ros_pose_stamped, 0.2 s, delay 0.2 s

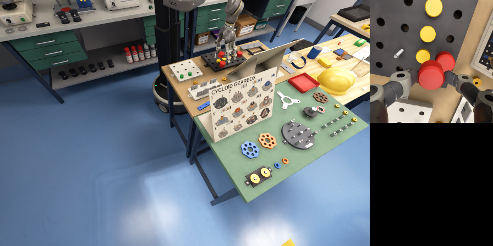R 490 -104 939, 0 0 -100, 96 -29 0, 37, tips 0 -32 176, 30 99 175, 0 29 178, -30 103 174. Base. Camera 853 -1098 1588, -29 45 -84, 81 59 4
pose: {position: {x: 0.4897, y: -0.1037, z: 0.9392}, orientation: {x: 0.803, y: 0.596, z: -0.001, w: 0.001}}
gripper: {position: 0.0375}
thumb: {thumb_x: 0.0000, thumb_y: -0.0320, thumb_z: 0.1757}
index: {index_x: 0.0303, index_y: 0.0986, index_z: 0.1752}
middle: {middle_x: 0.0000, middle_y: 0.0288, middle_z: 0.1779}
ring: {ring_x: -0.0303, ring_y: 0.1026, ring_z: 0.1736}
base: {forward: 0.0000, left: 0.0000, turn_left: 0.000}

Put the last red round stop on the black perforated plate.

pose: {position: {x: 0.5611, y: -0.0119, z: 0.9281}, orientation: {x: 0.521, y: 0.854, z: -0.004, w: 0.001}}
gripper: {position: 0.0230}
thumb: {thumb_x: 0.0000, thumb_y: -0.0210, thumb_z: 0.1727}
index: {index_x: 0.0303, index_y: 0.0985, index_z: 0.1752}
middle: {middle_x: 0.0000, middle_y: 0.0103, middle_z: 0.1720}
ring: {ring_x: -0.0303, ring_y: 0.1077, ring_z: 0.1701}
base: {forward: 0.0001, left: 0.0000, turn_left: 0.000}
